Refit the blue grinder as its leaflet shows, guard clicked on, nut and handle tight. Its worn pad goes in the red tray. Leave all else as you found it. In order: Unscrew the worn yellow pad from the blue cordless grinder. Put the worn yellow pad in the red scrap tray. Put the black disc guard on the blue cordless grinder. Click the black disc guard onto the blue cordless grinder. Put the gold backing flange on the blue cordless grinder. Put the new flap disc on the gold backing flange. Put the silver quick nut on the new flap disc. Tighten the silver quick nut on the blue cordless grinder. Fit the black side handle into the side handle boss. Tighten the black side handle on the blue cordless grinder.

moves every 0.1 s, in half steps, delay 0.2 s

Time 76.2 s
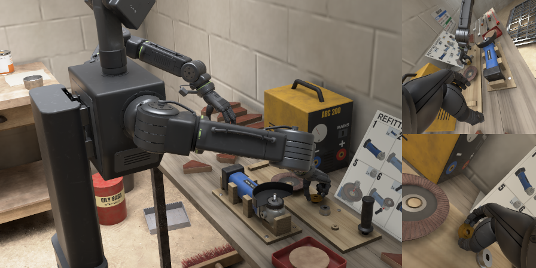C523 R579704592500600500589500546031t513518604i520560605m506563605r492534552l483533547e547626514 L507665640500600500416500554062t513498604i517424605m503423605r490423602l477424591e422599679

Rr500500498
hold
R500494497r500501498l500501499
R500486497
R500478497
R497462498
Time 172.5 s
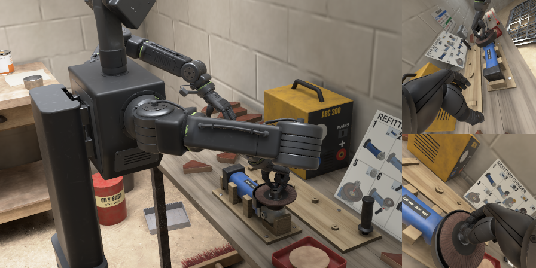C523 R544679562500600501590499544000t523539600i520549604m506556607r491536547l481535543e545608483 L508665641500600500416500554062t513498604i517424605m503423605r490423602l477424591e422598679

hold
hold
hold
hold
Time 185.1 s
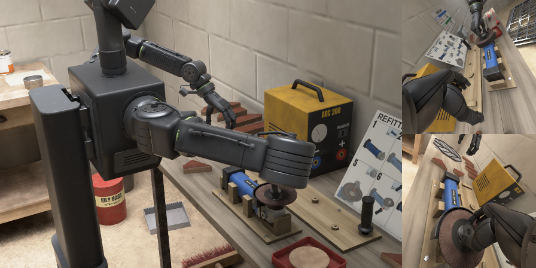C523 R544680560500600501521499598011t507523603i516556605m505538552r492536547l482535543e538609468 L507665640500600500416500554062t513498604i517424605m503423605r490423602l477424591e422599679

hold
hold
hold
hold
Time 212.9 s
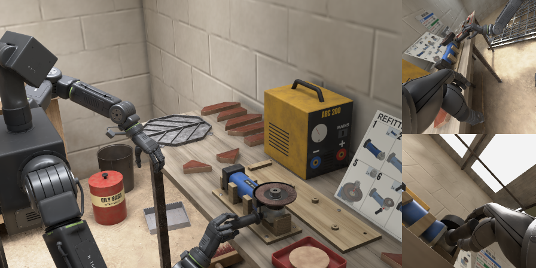C523 R515699548589500546489403521034t513516605i520562606m505562606r492534555l482532550e442697461 L447694629500600500416500554062t513498604i517424605m503423605r490423602l477424591e362628667

R501496496369498432500
R499496494369498432500
R500496497369498432500
R498496499369498432500
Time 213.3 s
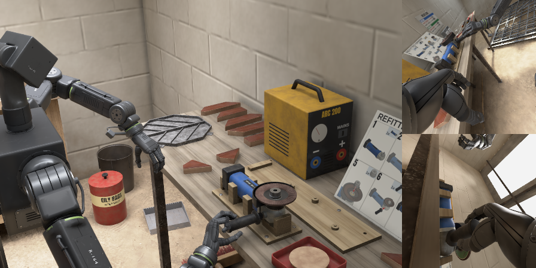C523 R516699547589500546460451578034t513516605i520562606m505562606r492534555l482532550e448684449 L447694628500600500416500554062t513498604i517424605m503423605r490423602l477424591e362628667

R498496499369498432500
R498496499369498432500
R500496497369500432500r500501501e525492513
R501496496373500433500
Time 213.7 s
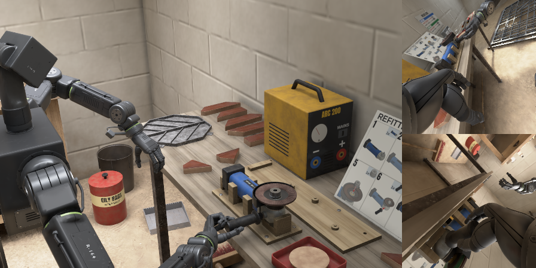C523 R515699548588500547455530584034t513516605i520562606m505562606r492533555l482532550e451677445 L447694629500600500416500554062t513498604i517424605m503423605r490423602l477424591e362628667

R499496494385502441500r500500501
R499494494402502451500
R500496497435502467500
hold
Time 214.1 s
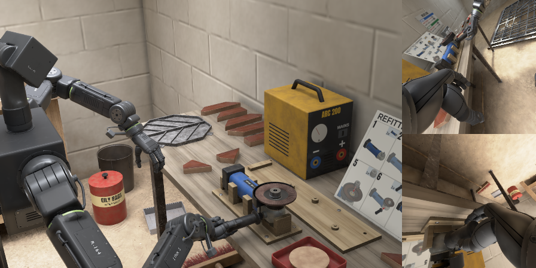C523 R516698547588499547477587544034t513516605i520562606m505562606r492534556l482533550e456676449 L447694629500600500416500554062t513498604i517424605m503423605r490423602l477424591e362628667

hold
hold
hold
hold
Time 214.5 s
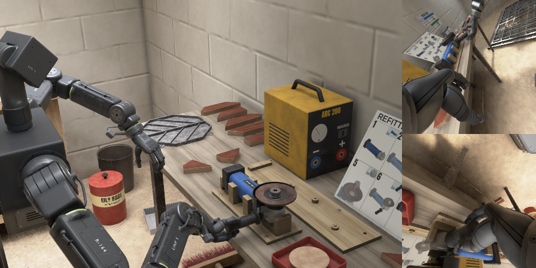C523 R516698547589500546484594531034t513516605i520562606m505562606r492534556l482533550e458677451 L447694629500600500416500554062t513498604i517424605m503423605r490423602l477424591e362628667

hold
hold
R498500499
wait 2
Rt499507500i500493500m500494500
Rt499513500i500488500m500488500
R498500499502500501500t500504499i500498499m500498499r500500499
R498500499505500503500t501509497i499499498m500498498r500500498l500500499
R498500499511500508500t501516495i499496498m500495497r500500497l500500498
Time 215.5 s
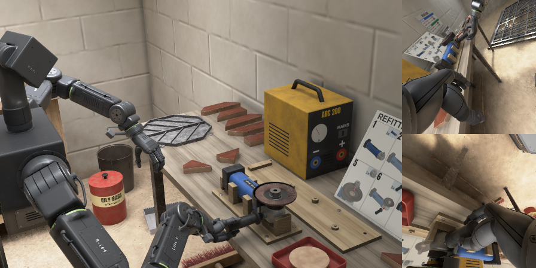C523 R516698547589500546484594531023t512520606i520555606m505557606r492534556l482533550e458677451 L447694629500600500416500554062t513498604i517424605m503423605r490423602l477424591e362628667

R498500499521500512500t502519494i499493498m500493497
R496500499538500519500t502517495r500500498l501500498
R496500499556500527500t502518495i499493498m500492497r500500498l501500498e473500476
R496500499582500543500r500500498
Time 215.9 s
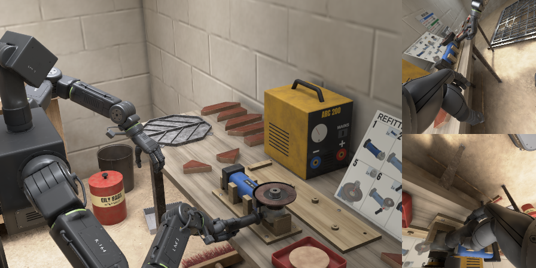C523 R516698547589500546480590538022t512522604i520556605m505557605r492534553l482533548e457676450 L447694629500600500416500554062t513498604i517424605m503423605r490423602l477424591e362628667

R497500498604500554500r500500498l500500498
R498500499620500562500
R498500499628500565500r500500498l500500498
R500498497629502566500
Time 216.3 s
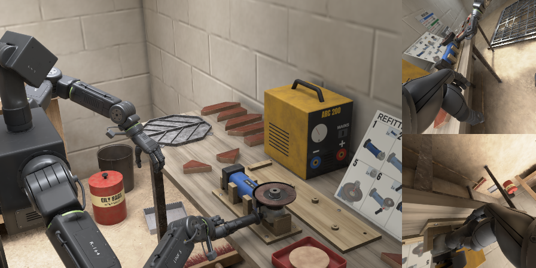C523 R516699547589501546462559572022t512521604i520555604m506557605r492533551l483533546e452676445 L447694628500600500416500554062t513498604i517424605m503423605r490423602l477424591e362628667

R500500497629502566500
R500500497629502566500t504518495r500501498l500501499e493544534
R500500497630500565500
R500500497630500565500
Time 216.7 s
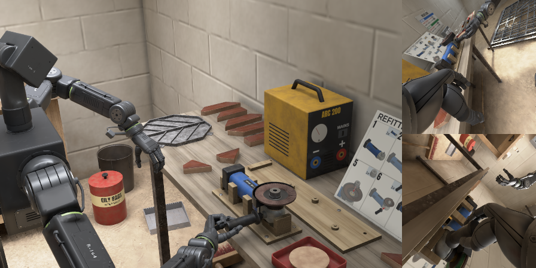C523 R515699548589501546455483587022t511522604i520555604m506558605r492533549l482533544e450680447 L447694629500600500416500554062t513498604i517424605m503423605r490423602l477424591e362628667

R500500497630500565500
R500502497629502566500t504516495i499491498m499490497r499501499l500501499
R500502497629502566500e456582584
R500502497629502566500
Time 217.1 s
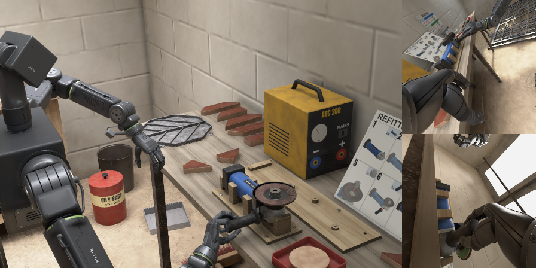C523 R515698548588500547474417550022t512523604i520556605m506559605r492534548l482534543e446692457 L447694629500600500416500554062t513498604i517424605m503423605r490423602l477424591e362627667

R500502497629502566500
R500502497631502568500e445560589
R500502497631502568500
R498502499630502569500t500516495m500491497r500501500l500501500
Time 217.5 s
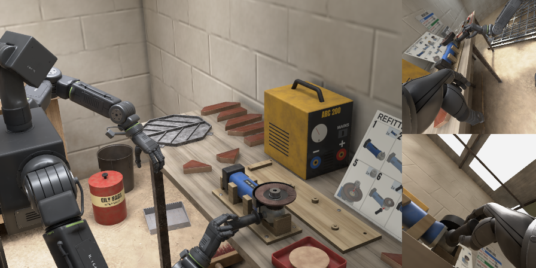C523 R515698548588500547509402483022t514523604i520557605m505558605r491535547l482535543e438703470 L447694629500600500416500554062t513498604i517424605m503423605r490423602l477424591e362628667

R498500499628502568500
R500500497628502568500e440530578
R500500497628502568500
R500500497629502566500
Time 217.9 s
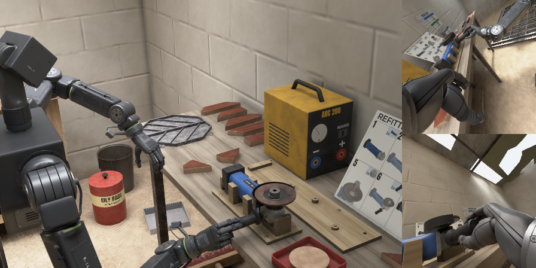C523 R515698548588500547540447425022t514522604i520556605m505558605r491536547l482535543e428710483 L447694629500600500416500554062t513498604i517424605m503423605r490423602l477424591e362628667

R500500497629500566500e454514568
R501500498628500565500
R500498500625500566500
R500498500614500561500
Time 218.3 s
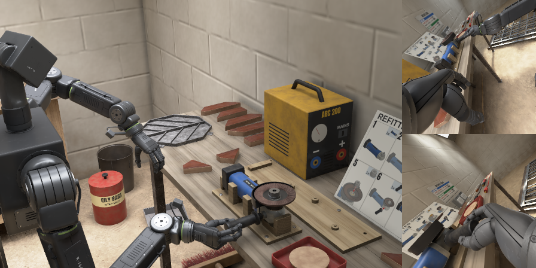C523 R516698548589500546546515412022t514522604i520555605m505557605r491536547l482536543e421712492 L447694629500600500416500554062t513498604i517424605m503423605r490423602l477424591e362628667

R500498500596500551500
R498498499565498533500
hold
Rt500518495m500493498
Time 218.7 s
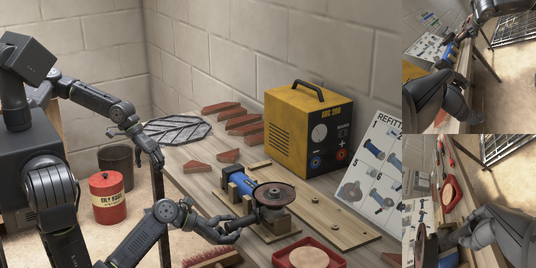C523 R516698547589500546527581447022t513522604i520555605m505557605r491536547l482536543e417712502 L447694629500600500416500554062t513498604i517424605m503423605r490423602l477424591e362628667

R498500499503500502500
hold
hold
Rt500509498i499496499m500496499
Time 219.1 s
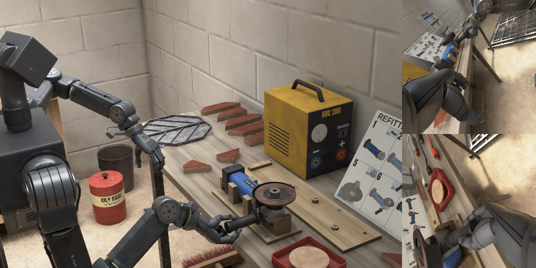C523 R516698547589500546523587456022t513522604i520555605m506557605r491536547l482536543e417712502 L447694629500600500416500554062t513498604i517424605m503423605r490423602l477424591e362628667

Rt500499500i500499500m500499500
R500500500495500497500i500501500m500501500
R500500500487500494500t500499500i500502500m500502500
R498500499470500484500t499499500i500503500m500503500
R498500499450500474500t499498500i500503500m500503500
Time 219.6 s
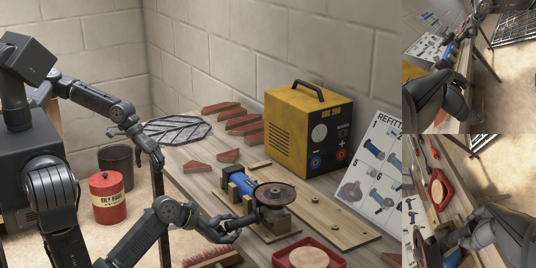C523 R516698548589500546524586455025t514519605i520556605m506558605r491536547l482536543e417712502 L447694629500600500416500554062t513498604i517424605m503423605r490423602l477424591e362628667

R498500499421500459500t499497500i500503500e514498463
R498500499399500446500t499498499
R498500499381500436500i500502500m500501500r500500502l500498502
R498500499373498433500r500499503l500499502
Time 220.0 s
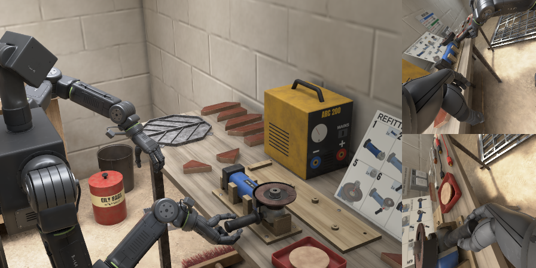C523 R516698548589501546535564432031t513516605i520560605m506561605r491536547l482536543e418712497 L447694629500600500416500554062t513498604i517424605m503423605r490423602l477424591e362628667

R497500500372498432500t500501500r500498506l500499503e547490433
R497500500372498432500
R498500499370498431500r500500503l501498503
R500500497370500431500r500500502l501499503
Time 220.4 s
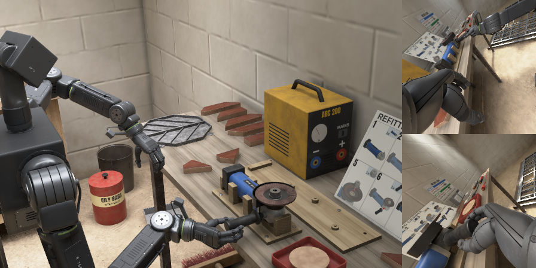C523 R516698548589501546546501411033t512516604i520562605m506562605r492535550l481534545e422712490 L447694629500600500416500554062t513498604i517424605m503423605r490423602l477424591e362628667

R500500497370500431500r500500502l501499502e565462421
R500500497372500432500l500500502
R500500497372498432500
R501502496371498434500
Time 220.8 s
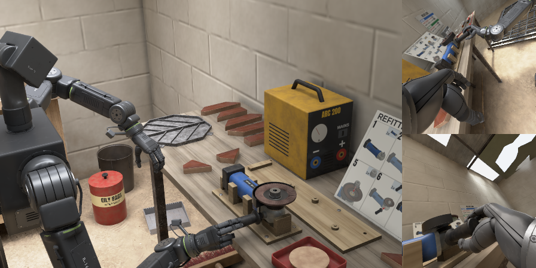C523 R516698548589500546528421445032t513517604i520562605m506562605r492534555l482533549e434706475 L447694629500600500416500554062t513498604i517424605m503423605r490423602l477424591e362628667

R501500496369498432500e559432409
R501500496369500432500
R501498496370500431500
R501498496370498431500
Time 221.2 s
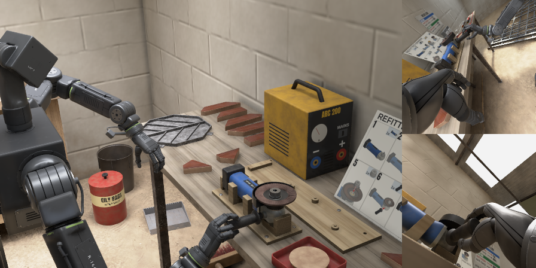C523 R516699548589501546494401513032t513517604i520562605m506562605r492534555l482533550e443696461 L447694629500600500416500554062t513498604i517424605m503423605r490423602l477424591e362628667

R501498496369498432500e543408425
R499496494369498432500
R498496496369498432500r500500501
R498496499371498434500
